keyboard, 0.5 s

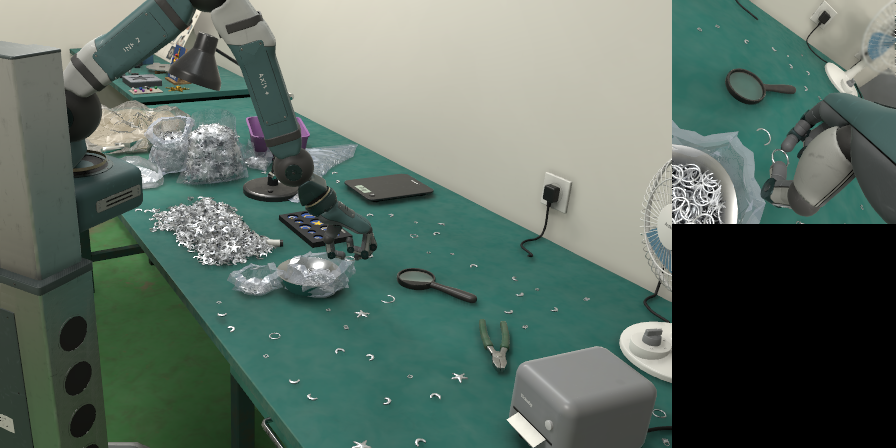R 58 628 1304, 2 100 4, 100 -2 0, 8, tips 18 30 106, 18 61 108, 6 44 67. Base. Camera 715, 2 39 92, 100 -5 0

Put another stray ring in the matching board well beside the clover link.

> a42 w112 q13 x2
